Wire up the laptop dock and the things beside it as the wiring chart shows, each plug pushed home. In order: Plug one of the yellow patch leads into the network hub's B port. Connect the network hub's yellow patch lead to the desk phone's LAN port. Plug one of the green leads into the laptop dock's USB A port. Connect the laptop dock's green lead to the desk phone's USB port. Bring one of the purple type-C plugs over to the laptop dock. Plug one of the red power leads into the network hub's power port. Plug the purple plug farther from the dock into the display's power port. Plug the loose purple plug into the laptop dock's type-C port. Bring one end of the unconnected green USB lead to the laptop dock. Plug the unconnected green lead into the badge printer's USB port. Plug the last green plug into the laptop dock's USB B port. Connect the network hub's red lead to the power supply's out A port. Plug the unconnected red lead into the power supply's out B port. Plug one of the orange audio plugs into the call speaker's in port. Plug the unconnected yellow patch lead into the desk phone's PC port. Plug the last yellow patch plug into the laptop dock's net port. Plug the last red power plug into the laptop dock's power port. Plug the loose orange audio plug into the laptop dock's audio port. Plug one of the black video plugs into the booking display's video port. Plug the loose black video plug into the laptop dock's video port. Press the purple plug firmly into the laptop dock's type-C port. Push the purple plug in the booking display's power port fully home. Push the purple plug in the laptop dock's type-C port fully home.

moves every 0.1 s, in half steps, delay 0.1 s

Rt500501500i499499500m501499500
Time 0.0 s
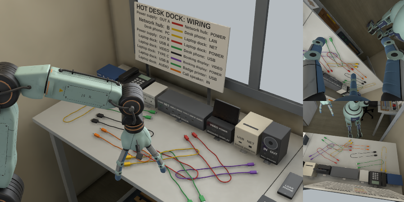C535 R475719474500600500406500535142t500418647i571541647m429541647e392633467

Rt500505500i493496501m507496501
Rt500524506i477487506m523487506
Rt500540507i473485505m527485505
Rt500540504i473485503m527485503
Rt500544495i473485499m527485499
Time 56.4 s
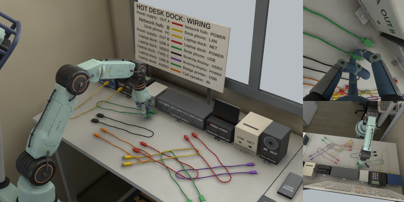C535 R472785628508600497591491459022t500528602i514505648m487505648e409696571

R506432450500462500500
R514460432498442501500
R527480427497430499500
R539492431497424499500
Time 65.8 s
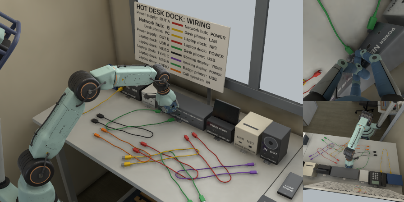C535 R503781620515597519564476573020t500529602i512505648m502512641e421701566

Rm489506499
Rm489506499
Rm490508498
Rm489513501
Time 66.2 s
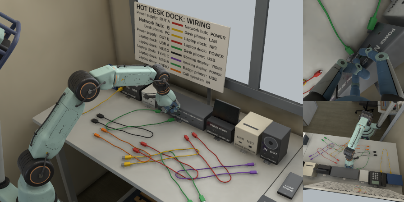C535 R503781620515597519564476573029t500528602i522513647m494512638e420701565

Rm486519504
Rm483525506
Rm484527505
Rm484527504
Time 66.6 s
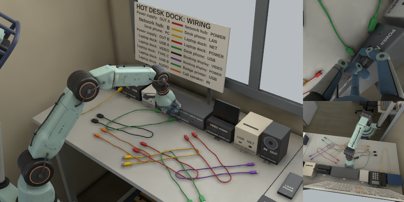C535 R502781620515597519564476573035t500528602i523513647m486516640e420701565

Rm484527503
Rm483527503
hold
Rm484527502
R504498500m483527501
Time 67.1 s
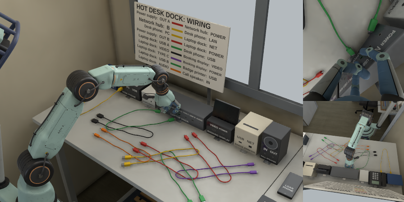C535 R501781619515597519564476573038t500529602i523513647m483520644e420700565

R490494487498500501500
R484488481496510505500m488523499
R491486484489526509500m501511498
R499490491487532510500m506502498
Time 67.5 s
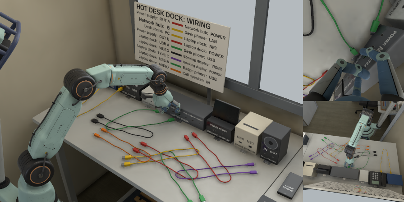C535 R499779616514598516569478569054t500529602i523513647m470541645e417698564

R507494500491524508500
R507496505496512505500
hold
R501500502498502501500
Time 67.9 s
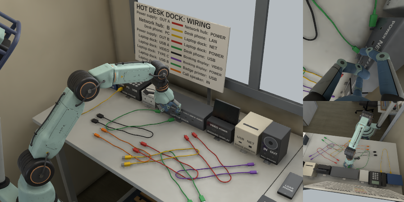C535 R500778616511599508580486558052t500528602i523513647m476540644e420701566

hold
R500502500500500500500
Ri495497500m504480504
Rm505474503
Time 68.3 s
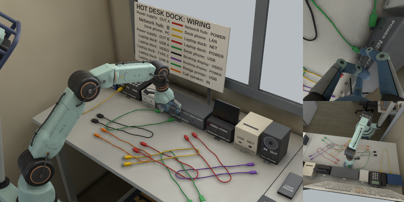C535 R500778616511599508580486558051t500529602i523513647m476539644e420701566

Rm505476502
hold
Rm502494499
hold
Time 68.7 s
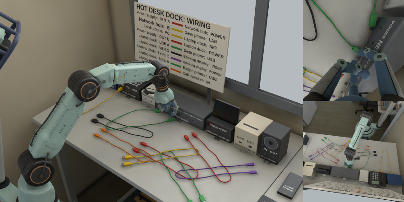C535 R500778616511599508580486558032t500528602i518511647m481512647e420701566

hold
hold
hold
hold
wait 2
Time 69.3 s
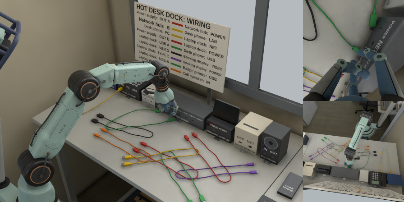C535 R500778616511599508580486558031t500528602i518510647m482511646e420701566

R500504500
R500508500
R501510502
R501510502
R500510500
